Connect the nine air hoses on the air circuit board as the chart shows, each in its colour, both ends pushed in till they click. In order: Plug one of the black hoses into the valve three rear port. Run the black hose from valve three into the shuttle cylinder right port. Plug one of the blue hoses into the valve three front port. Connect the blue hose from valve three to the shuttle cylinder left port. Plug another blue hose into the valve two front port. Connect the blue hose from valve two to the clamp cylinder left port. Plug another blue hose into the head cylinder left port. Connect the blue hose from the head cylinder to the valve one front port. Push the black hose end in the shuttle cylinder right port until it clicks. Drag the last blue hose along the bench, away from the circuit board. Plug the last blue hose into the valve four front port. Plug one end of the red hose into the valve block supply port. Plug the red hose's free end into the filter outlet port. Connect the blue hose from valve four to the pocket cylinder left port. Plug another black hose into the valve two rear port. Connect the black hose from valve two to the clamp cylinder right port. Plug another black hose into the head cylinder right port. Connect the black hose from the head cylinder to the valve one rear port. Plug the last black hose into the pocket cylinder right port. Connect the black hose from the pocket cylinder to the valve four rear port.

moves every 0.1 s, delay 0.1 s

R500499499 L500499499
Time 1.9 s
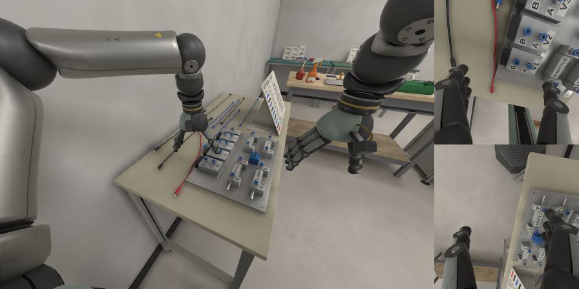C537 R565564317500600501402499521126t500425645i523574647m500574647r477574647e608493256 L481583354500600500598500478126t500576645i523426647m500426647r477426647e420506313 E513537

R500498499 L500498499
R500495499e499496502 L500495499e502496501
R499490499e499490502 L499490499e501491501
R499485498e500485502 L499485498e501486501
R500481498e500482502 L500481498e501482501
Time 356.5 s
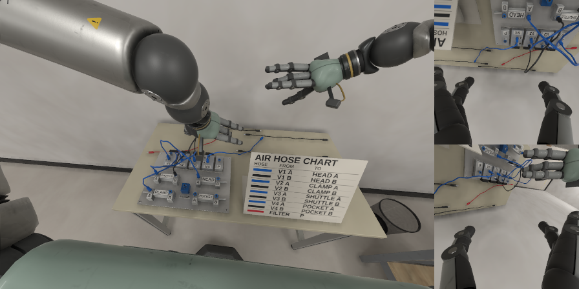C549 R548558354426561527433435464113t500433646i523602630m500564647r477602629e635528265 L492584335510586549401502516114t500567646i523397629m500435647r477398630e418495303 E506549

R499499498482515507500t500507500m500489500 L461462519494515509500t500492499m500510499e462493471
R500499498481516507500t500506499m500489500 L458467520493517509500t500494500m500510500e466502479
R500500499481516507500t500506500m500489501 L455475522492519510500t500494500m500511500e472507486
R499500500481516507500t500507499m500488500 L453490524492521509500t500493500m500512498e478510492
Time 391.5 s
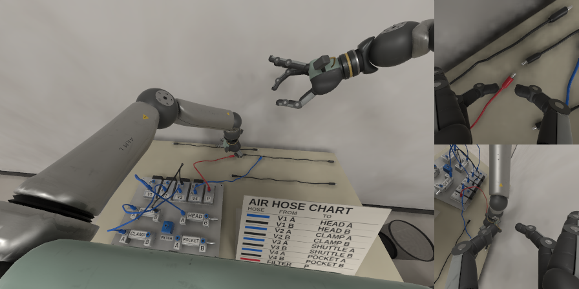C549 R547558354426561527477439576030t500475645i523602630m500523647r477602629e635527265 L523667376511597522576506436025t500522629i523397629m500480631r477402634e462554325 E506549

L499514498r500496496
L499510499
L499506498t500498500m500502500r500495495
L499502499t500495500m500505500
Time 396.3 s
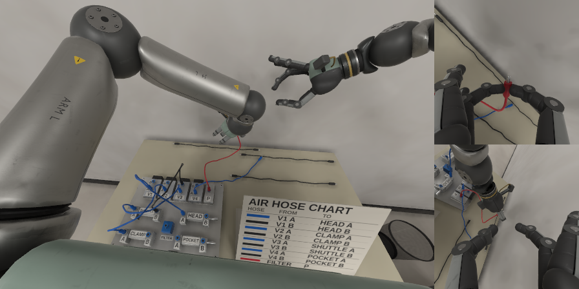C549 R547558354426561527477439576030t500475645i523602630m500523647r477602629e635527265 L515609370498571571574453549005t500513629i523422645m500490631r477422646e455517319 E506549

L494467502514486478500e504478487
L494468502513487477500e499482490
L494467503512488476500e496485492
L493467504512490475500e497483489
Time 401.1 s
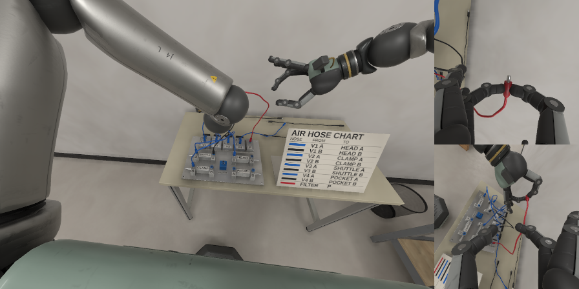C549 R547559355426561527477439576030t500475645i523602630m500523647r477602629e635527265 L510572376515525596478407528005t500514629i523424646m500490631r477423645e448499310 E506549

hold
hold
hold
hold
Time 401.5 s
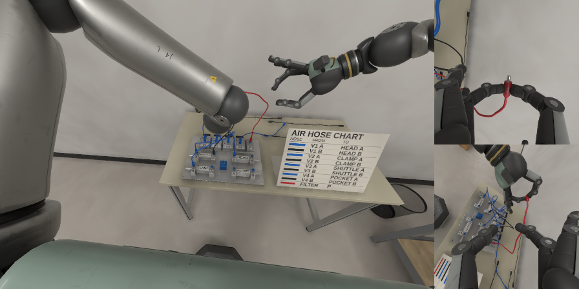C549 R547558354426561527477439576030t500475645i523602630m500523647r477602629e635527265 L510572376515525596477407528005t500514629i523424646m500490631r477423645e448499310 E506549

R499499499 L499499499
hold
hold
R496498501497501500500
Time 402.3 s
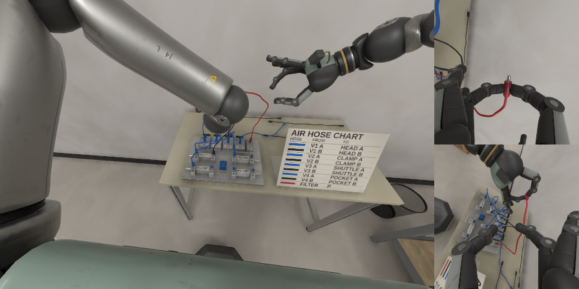C549 R546557357427564524480447582030t500475645i523602630m500523647r477602629e632525270 L510572376515525596478407528005t500514629i523424646m500490631r477423645e448499310 E506549

R483495520477510501500
R484494521477511501500
R484494522477511501500
R484495521477510502500
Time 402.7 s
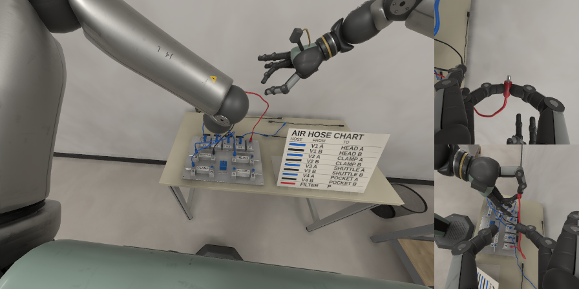C549 R539556366428569512494477597030t500475645i523602630m500523647r477602629e619519284 L510572376515525596477407528005t500514629i523424646m500490631r477423645e448499310 E506549

R484496521477510502500
R483497520479510502500
R481499517482509502500e458495523
R479506510487507502500e469503518
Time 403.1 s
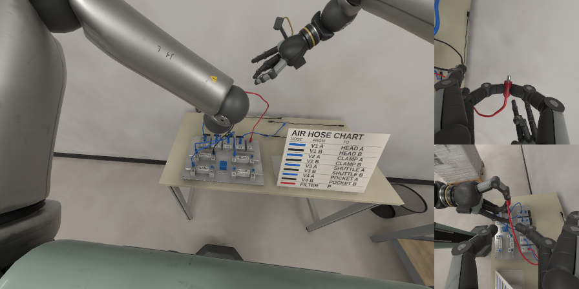C549 R533554375427568499508511599030t500475645i523602630m500523647r477602629e600515297 L510572376515525596477407528005t500514629i523424646m500490631r477423645e448499309 E506549

R478511504493504501500e480512516
R479516500497502500500e488516513
R480516498e494516510
R485513497
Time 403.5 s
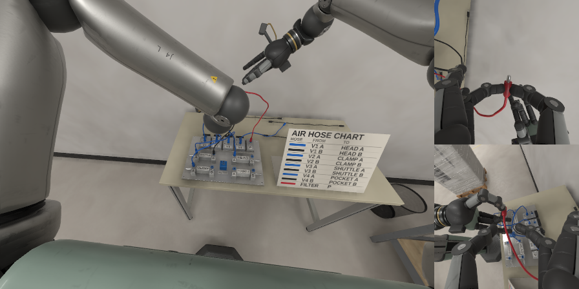C549 R524559378426567494515525596030t500475645i523602630m500523647r477602629e591518303 L510572376515525596477407528005t500514629i523424646m500490631r477423645e449499309 E506549

R490508497
R495503498
hold
hold
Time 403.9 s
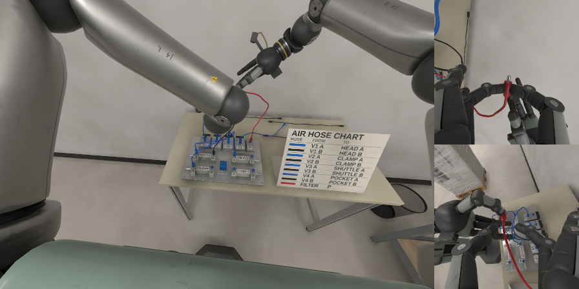C549 R519563378426567494515525596030t500475645i523602630m500523647r477602629e592522305 L510572376515525596477407528005t500514629i523424646m500490631r477423645e448499309 E506549

hold
R499500498
R498500498
R496501497
R493502496
R490505495
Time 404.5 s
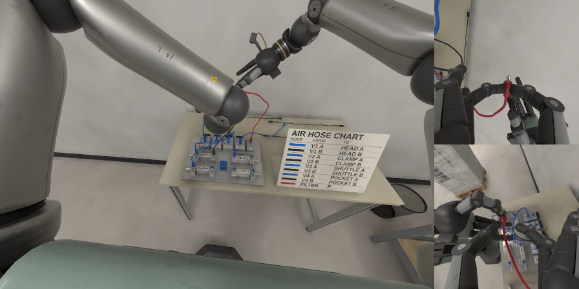C549 R518564378426567494515525596030t500475645i523602630m500523647r477602629e592522305 L510572376515525596477407528005t500514629i523424646m500490631r477423645e448499309 E506549

R487506495
R487507495
R489506496
R492505497
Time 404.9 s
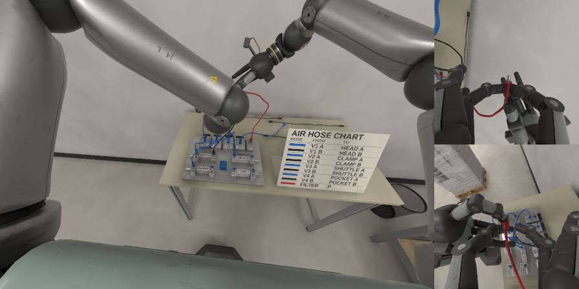C549 R514567377426567494515525596030t500475645i523602630m500523647r477602629e592525306 L510572376515525596477407528005t500514629i523424646m500490631r477423645e448499309 E506549

R494504498
hold
hold
Rt500501500m500498500
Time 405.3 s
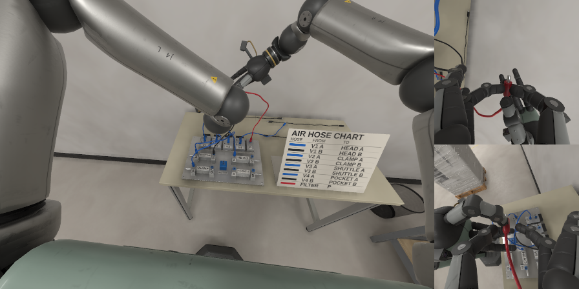C549 R512568376426567494515525596030t500475645i523602630m500523647r477602629e592527306 L510572376515525596477407528005t500514629i523424646m500490631r477423645e448499309 E506549

Rt500504500m500495500
hold
Rt500504500m500495500
Rt500504500m500495500
Rt500504500m500495500
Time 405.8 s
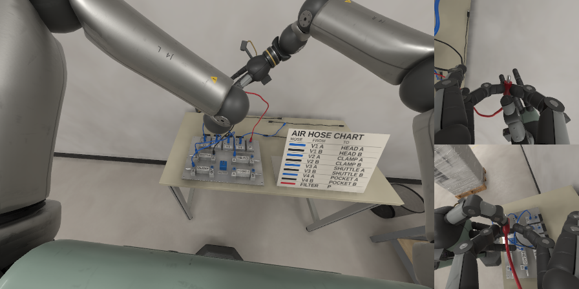C549 R512568376426567494515525596021t500479644i523602630m500518647r477602629e592527306 L510572376515525596477407528005t500514629i523424646m500490631r477423645e448499309 E506549

Rt500504500m500495500
Rt500504501m500495500
Rt500504501m500495500
Rt500504500m500495500
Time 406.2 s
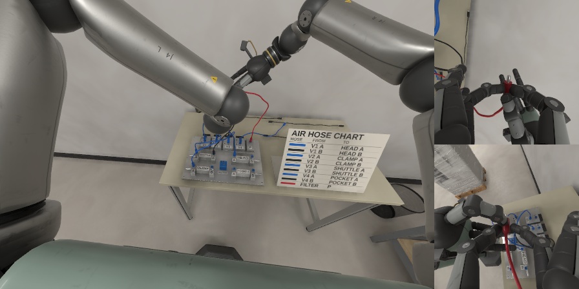C549 R512568376426567494515525596012t500483645i523602630m500513647r477602629e592527306 L510572376515525596477407528005t500514629i523424646m500490631r477423645e448499309 E506549

Rt500505500m500500499
Rt500504498i500501499m500493497
Rt500510495i500498502m500483492r500497503
Rt500515492i500495504m500474487r500494505
Rt500516492i500492506m500474486r500494505
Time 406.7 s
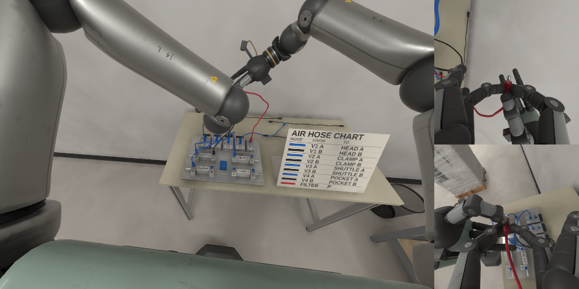C549 R512568376426567494515525596009t500485645i523601630m500512647r477602629e592527306 L510572376515525596477407528005t500514629i523424646m500490631r477423645e448499309 E506549

Ri500493506m500475487r500494505
Ri500494505r500494505
Ri500493504r500493505
Rr500493504
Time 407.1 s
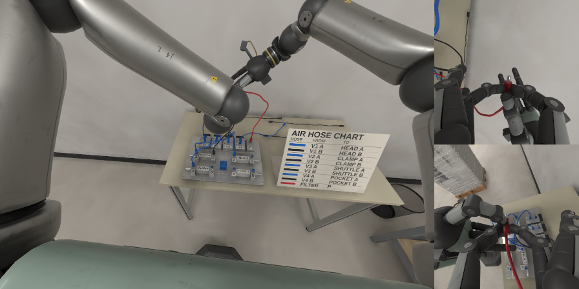C549 R512568376426567494515525596007t500486644i523594637m500511646r477595635e592527306 L510572376515525596477407528005t500514629i523424646m500490631r477423645e448499309 E506549

Ri500497502r500493504
Rr500493504
Rr500493504
R500499497r500493504
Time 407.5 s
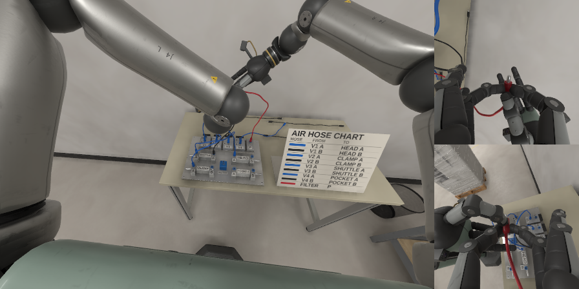C549 R512568376426567494515525596007t500486644i523585642m500511646r477587640e592527306 L510572376515525596477407528005t500514629i523424646m500490631r477423645e448499309 E506549

Rr500494503
Li500499499m500514491
Lt500491495m500516489
Lt500489494m500519487
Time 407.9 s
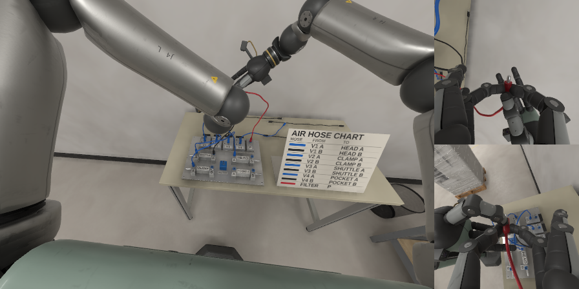C549 R512568376426567495515525596007t500486644i523587642m500511646r477579644e592527306 L510572376515525596477407528005t500514629i523423646m500490631r477423645e449499309 E506549

Lt500494497m500510494
Lt500501500i500500501m500501500
Lm500499500
Lt500501500i500501501
Lt500501500m500499500
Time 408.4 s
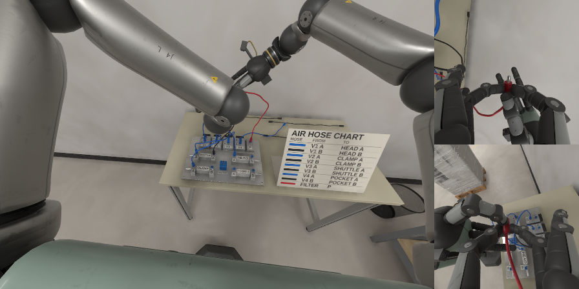C549 R512568376426567495515525596007t500486644i523587642m500511646r477579645e592527306 L510572376515525596477407528008t500515629i523422646m500489631r477423645e449499309 E506549

Lt500501500i500501500m500499500
Lt500505500i500499499m500495500r500498499
Lt500510501i500487493m500489499r500488494
Lt500514501i500480489m500488499r500483491
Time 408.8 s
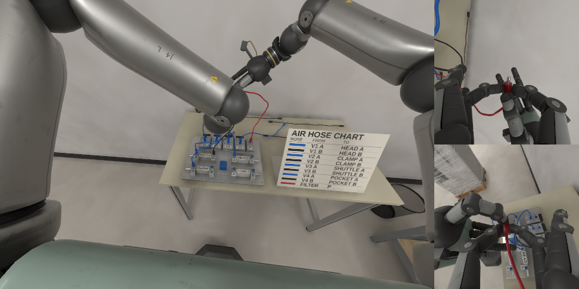C549 R512568376426567494515525596007t500486644i523587642m500511646r477579645e593527306 L510572376515525596477407528013t500517629i523423646m500486631r477422645e448499309 E506549

Lt500508501i500481488m500492500
Lt500502499i500487491r500487491
Li500495496r500490492
Li500497497
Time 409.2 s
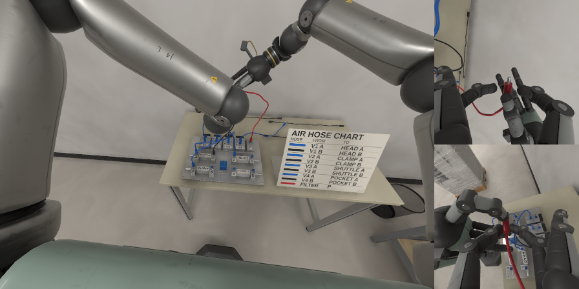C549 R512568376426567494515525596007t500486644i523587642m500511646r477579645e593527306 L510572376515525596477407528031t500526629i523404635m500477631r477404635e448499309 E506549

Lt500499500i500496497r500495496
Li500496496
Li500496496
hold
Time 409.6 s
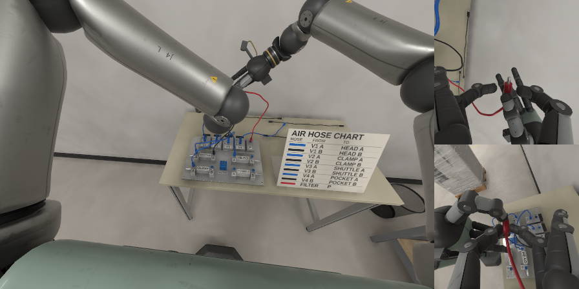C549 R512568376426567494515525596007t500486644i523587642m500511646r477579645e593527306 L510572376515525596477407528030t500525629i523400631m500477631r477398629e448499309 E506549

L499500498
L496500498
L491501498
L482502498
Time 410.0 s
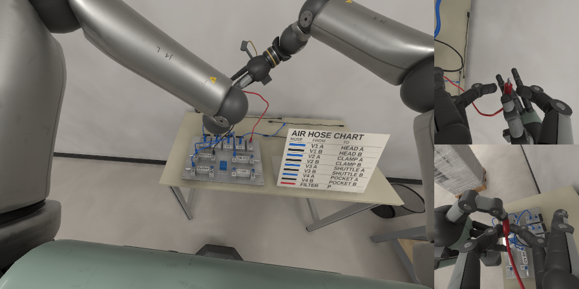C549 R512568376426567494515525596007t500486644i523587642m500511646r477579645e592527306 L509572376515525596477407528030t500525629i523398629m500477631r477398629e448499310 E506549

L471503499
R499500497501498499500 L460499500
R499501494502496497500 L451492500e441494489
R499503489505491495500 L450485500498499498500e431498484
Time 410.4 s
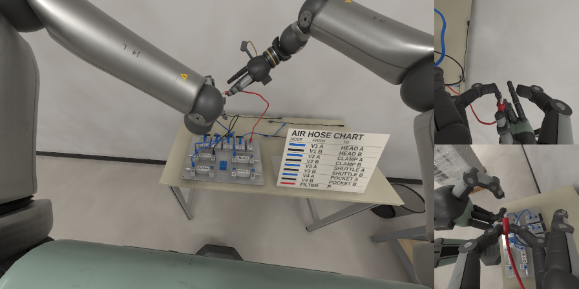C549 R512569376426567494514524596007t500486644i523587642m500511646r477579645e592527306 L495572376515525596477407528030t500525629i523398629m500477631r477398629e436499309 E506549

R501505482508485492500 L456481499494497497500e429506483
R503507478511480489500 L469483497488494494500e448505483
R504508476512478487500 L484488494483492491500e475497485
R505510475512477487500 L495491492479491489500
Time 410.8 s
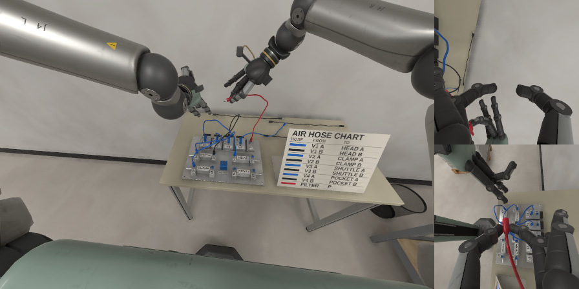C549 R514571370436576488496512599007t500486644i523587641m500511646r477579645e590520305 L480566376512533594471411535030t500525629i523398629m500477631r477398629e411498301 E506549

R505511474511476486500 L500492491477491488500
R504513472510476485500 L500493491476491486500
R501513471510477485500 L498493492476493486500
R499516470510477484500e482478491 L496494492477495485500
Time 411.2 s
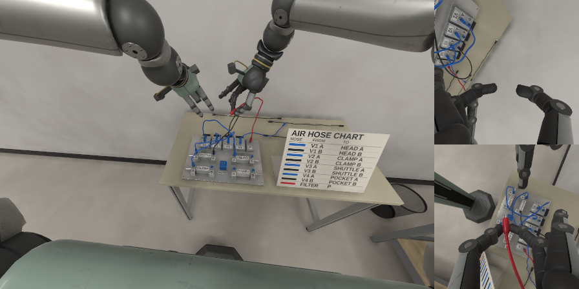C549 R515577358462591484459499591007t500486644i523587641m500511646r477579645e583509302 L478563373509563577448437558030t500525629i523398629m500477631r477398629e404496296 E506549

R499519469510477484500e481479491 L496494492477497484500
R499522468510476485500 L497494491478498483500
R500526467512476486500 L497494491479499482500
R501531468514477488500 L498495491480501480500e477519497
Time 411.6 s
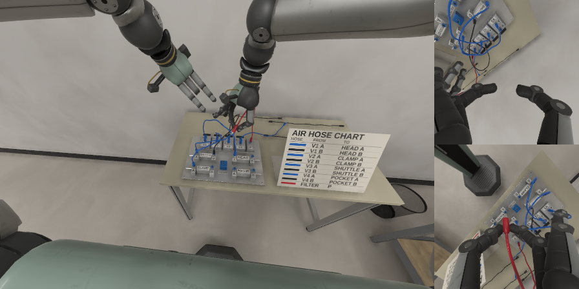C549 R516586345488599490429499571007t500486644i523587641m500511646r477579645e579500298 L477561369524581553434473570030t500525629i523398629m500477631r477398629e396501294 E506549

R500533470515477489500 L498496491481503479500e476521496
R499536473516478490500 L497496491483504479500
R498539477517479491500 L496496491486504478500
R498543480518479493500e480505508 L496496491488505477500
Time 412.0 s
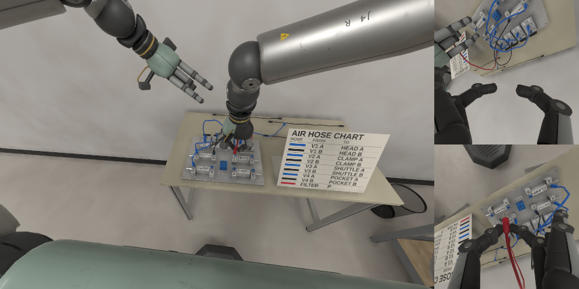C549 R516602334504599513410498543007t500486644i523587641m500511646r477579645e576498297 L476559365551581529435514575030t500525629i523398629m500477631r477398629e385510292 E506549

R497545483519479494500 L497496491490506478500
R496545490518482495500 L498497492493505482500
R494543500514486496500 L499498494496503487500
R492540513510490498500e471529518 L501498496498502492500
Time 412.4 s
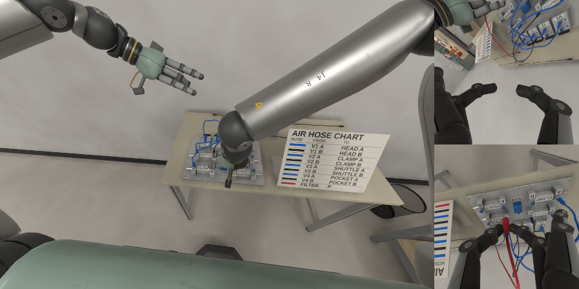C549 R514622329506591540401499516006t500486644i523587641m500511646r477579645e565503302 L476558362575565515449541575030t500525629i523398629m500477631r477398629e376523288 E506549

R489537526505495499500t500514494m500474486r500499501e479531516
R490532537502498500500e488531514
R491526542e496530513
R493519541e505532513
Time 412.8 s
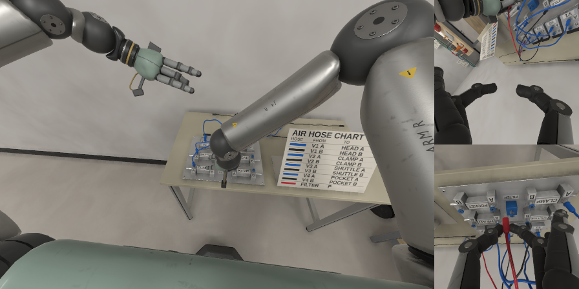C549 R509637342504588546400501508006t500486644i523587641m500510646r477579645e555515309 L476557361578561514452544575030t500525629i523398629m500477631r477398629e374526287 E506549

R496515536e509532512
R499510526e510525508
R500506516e508518505
R501502507e506512503
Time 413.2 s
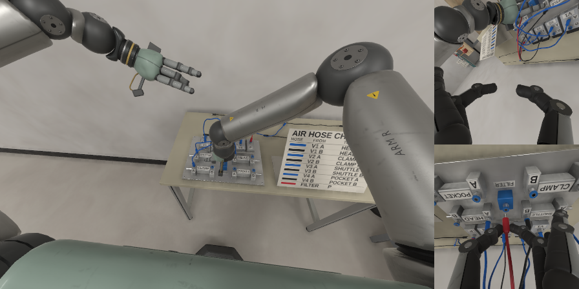C549 R507643356504589546400500508006t500486644i523587641m500510646r477578646e557527313 L476557361578561514452544575030t500525629i523398629m500477631r477398629e374526287 E506549

R502500502
hold
hold
hold
